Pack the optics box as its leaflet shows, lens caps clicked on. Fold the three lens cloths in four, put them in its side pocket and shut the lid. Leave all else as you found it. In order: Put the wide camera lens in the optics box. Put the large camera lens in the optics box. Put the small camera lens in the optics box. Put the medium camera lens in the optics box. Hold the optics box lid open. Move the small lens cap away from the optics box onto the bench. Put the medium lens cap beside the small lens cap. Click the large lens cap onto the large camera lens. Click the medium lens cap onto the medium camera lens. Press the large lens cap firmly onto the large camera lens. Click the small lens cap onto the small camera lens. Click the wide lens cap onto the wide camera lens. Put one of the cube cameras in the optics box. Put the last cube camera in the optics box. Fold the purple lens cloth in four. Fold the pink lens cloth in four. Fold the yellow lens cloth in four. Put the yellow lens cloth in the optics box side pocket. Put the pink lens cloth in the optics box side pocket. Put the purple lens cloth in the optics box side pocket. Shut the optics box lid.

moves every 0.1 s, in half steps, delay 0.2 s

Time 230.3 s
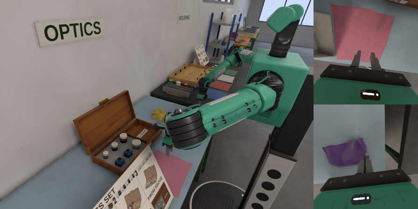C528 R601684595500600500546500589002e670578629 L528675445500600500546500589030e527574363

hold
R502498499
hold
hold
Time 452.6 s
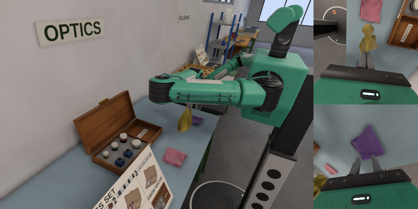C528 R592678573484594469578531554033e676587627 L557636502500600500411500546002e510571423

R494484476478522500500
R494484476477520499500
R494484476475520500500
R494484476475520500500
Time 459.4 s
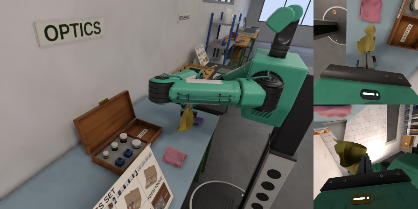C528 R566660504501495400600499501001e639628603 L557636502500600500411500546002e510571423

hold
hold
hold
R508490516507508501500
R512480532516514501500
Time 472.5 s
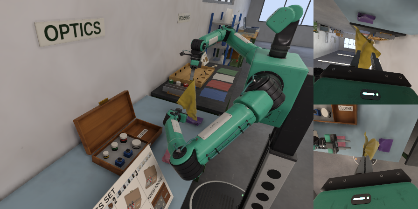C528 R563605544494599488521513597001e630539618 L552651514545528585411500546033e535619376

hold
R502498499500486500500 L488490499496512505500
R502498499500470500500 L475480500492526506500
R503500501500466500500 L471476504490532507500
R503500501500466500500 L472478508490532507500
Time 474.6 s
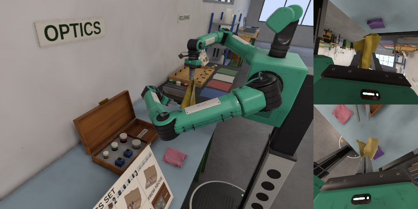C528 R563605544504599487446513583001e626544617 L538640526578547541454500589033e518607413

hold
hold
hold
hold
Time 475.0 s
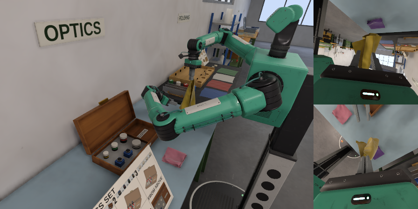C528 R564605544504599487446513583001e626544617 L538640526578547541454500589033e518607413

hold
hold
hold
hold
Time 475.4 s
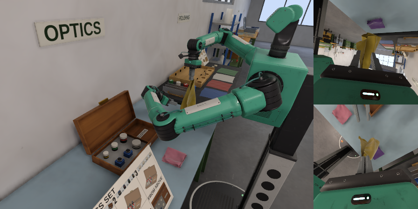C528 R564605544504599487446513583001e626544617 L538640526578547541454500589033e518607413

hold
hold
hold
hold
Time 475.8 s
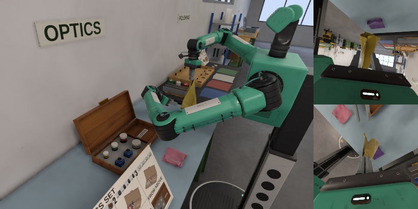C528 R564605544504599487446513583001e626544617 L538640526578547541454500589033e518607413

hold
L519512510500500500497
L535526520500500500493
L544532524
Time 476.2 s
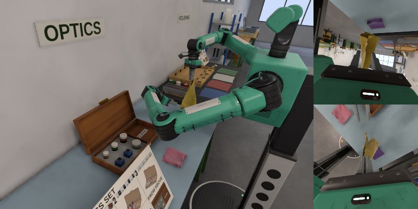C528 R564605544504599487446513583001e626544617 L538640526578547541454500589033e518607413

L544530524
L543524521
L535518515500500500496
L526512511
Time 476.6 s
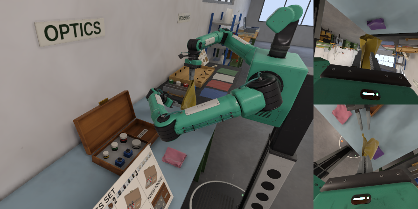C528 R564605544504599487446513583001e626544617 L547647531578547541454500589026e520611417

L517508507
hold
hold
L501498497500500500478
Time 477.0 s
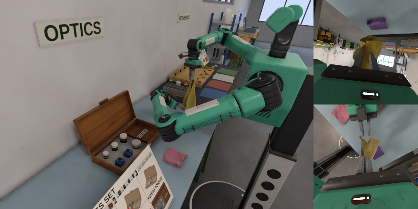C528 R564605544504599487446513583001e626544617 L552650534579547541454500589022e521613420

hold
hold
hold
hold
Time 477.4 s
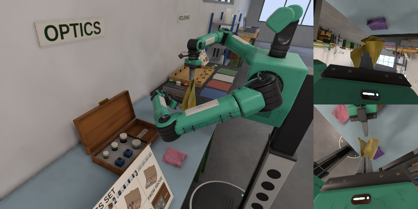C528 R564605544504599487446513583001e626544617 L552650534579547541454500589000e521614420

hold
hold
hold
hold
hold
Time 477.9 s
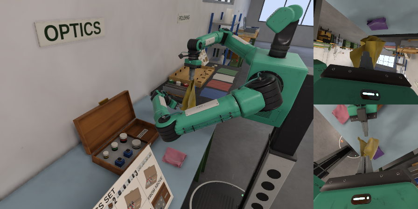C528 R564605544504599487446513583001e626544617 L552650534579547541454500589000e521614420

hold
L502498499
hold
hold
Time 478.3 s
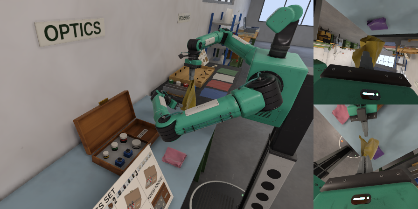C528 R564605544504599487446513583001e626544617 L552650534579547541454500589000e521614420

hold
hold
hold
hold
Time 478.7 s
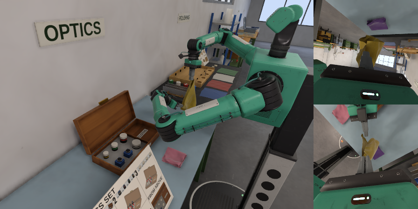C528 R564605544504599487446513583001e626544617 L552650534579547541454500589000e521613420

hold
hold
hold
L483486489
L464476478500500500522
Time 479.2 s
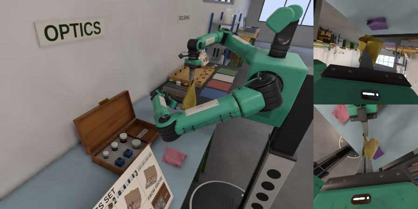C528 R564605544504599487446513583001e626544617 L552650534579547541454500589000e521613420

L461474473
L467476472500500500537
L479482477
L493490483e495488491
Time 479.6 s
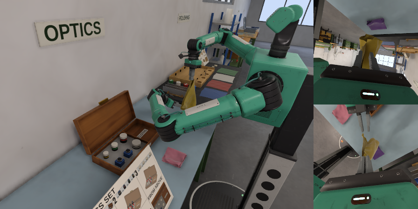C528 R564605544504599487446513583001e626544617 L546646530578547541454500589022e520611417

hold
hold
hold
L502498499
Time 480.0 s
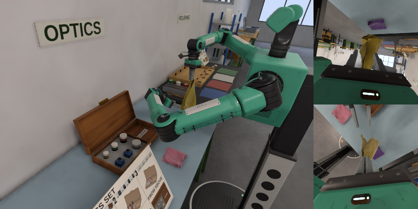C528 R564605544504599487446513583001e626544617 L543644527578547541454500589049e519608413

hold
hold
hold
hold
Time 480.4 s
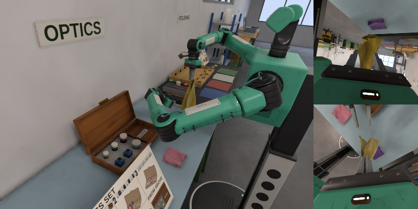C528 R564605544504599487446513583001e626544617 L543644527579547541454500589049e519609414

hold
hold
hold
hold
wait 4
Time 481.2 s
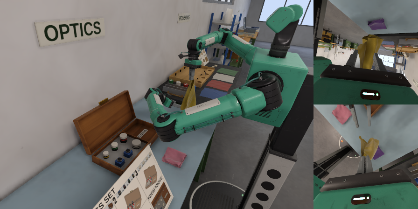C528 R564605544504599487446513583001e626544617 L543644527579547541454500589049e519609414

hold
hold
hold
hold
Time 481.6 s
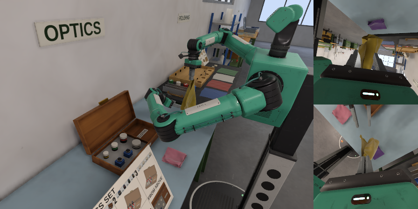C528 R564605544504599487446513583001e626544617 L543644527579547541454500589049e519609414

hold
hold
hold
hold
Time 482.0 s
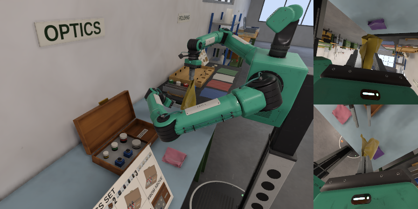C528 R564605544504599487446513583001e626544617 L543644527579547541454500589049e519609414

hold
hold
hold
hold
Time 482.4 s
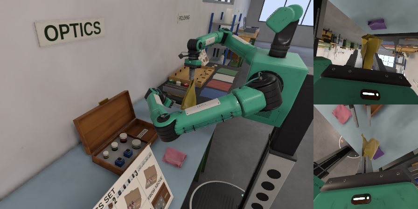C528 R564605544504599487446513583001e626544617 L543644527579547541454500589049e519609414

hold
hold
hold
hold
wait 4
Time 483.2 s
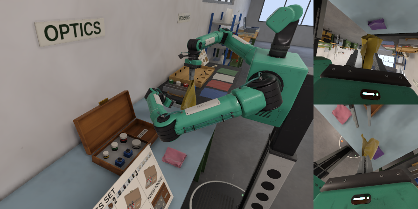C528 R564605544504599487446513583001e626544617 L543644527579547541454500589049e519609414

hold
hold
hold
hold
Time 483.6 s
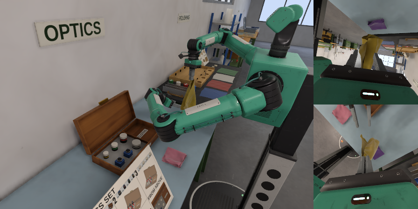C528 R564605544504599487446513583001e626544617 L543644527579547541454500589049e519609414

hold
hold
hold
hold
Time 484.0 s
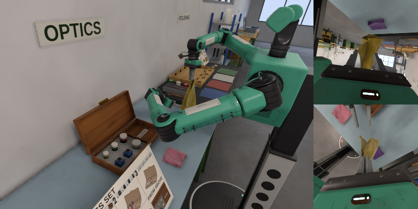C528 R564605544504599487446513583001e626544617 L543644527579547541454500589049e519609414

hold
L511498492501486502504
L521498484500472500508
L526498480500468500500
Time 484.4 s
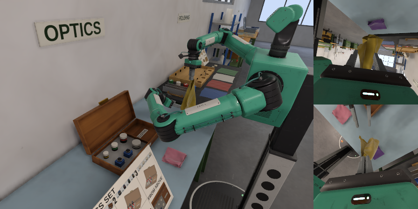C528 R564605544504599487446513583001e626544617 L543644527579547541454500589049e519609414

L526498480500468500503
L525500482500468500500
L526502489500472500500
L531510506500482500500
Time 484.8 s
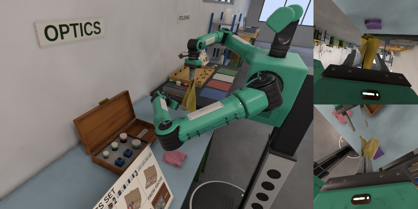C528 R564605544504599487446513583001e626544617 L548644523567547558435500576060e521609400

L535520527500494500495
L531522533
L524518528500500500483
L517512516
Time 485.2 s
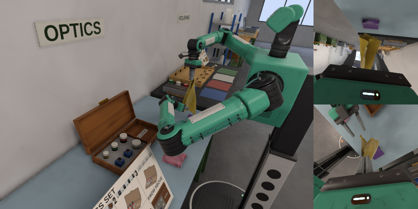C528 R564605544504599487446513583001e626544617 L554646525558547566425500566055e522610396

L513506507
hold
hold
L502498499500500500478
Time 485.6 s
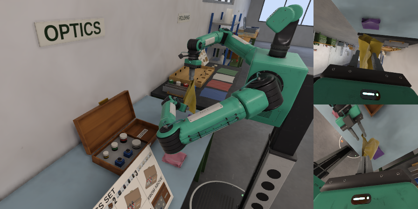C528 R564605544504599487446513583001e626544617 L558650529558547566425500566038e523612400

hold
L502498499
hold
L502498499500500500484
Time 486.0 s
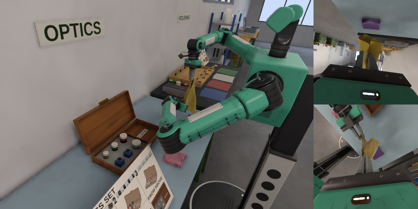C528 R563605544504599487446513583001e626544617 L558650529558547566425500566016e523612401

hold
hold
hold
hold
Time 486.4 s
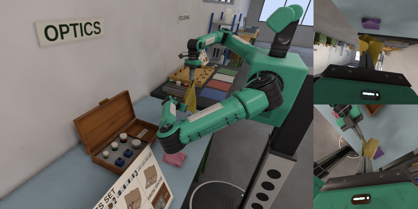C528 R564605544504599487446513583001e626544617 L558650529558547566425500566002e523612401

hold
hold
hold
hold
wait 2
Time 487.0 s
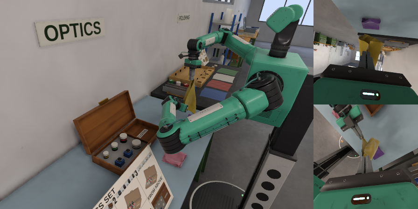C528 R564605544504599487446513583001e626544617 L558650529558547566425500566002e523612401

hold
hold
hold
R504500500500514500500 L498494488497498504500
R507500501499530498500 L495492478494498506500
